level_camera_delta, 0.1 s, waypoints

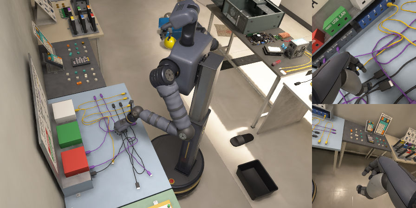R 128 1129 1697, -1 98 -20, -100 0 7, 16, tips 15 25 125, 15 69 126, 7 43 74, -10 40 66, -22 39 60. L -154 1375 1010, -2 100 7, 96 0 27, 17, tips 16 -23 124, 16 -66 125, 6 -43 74, -10 -40 65, -21 -39 59. Base. Camera 1423, 4 74 67, 100 -5 0

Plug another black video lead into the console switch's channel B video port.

R501499501500501500499t500501500i500500500m500500499r500499499l500500499 L500504499500500500501t499498500i499497500m500500501r500501500l500500501 B500500500
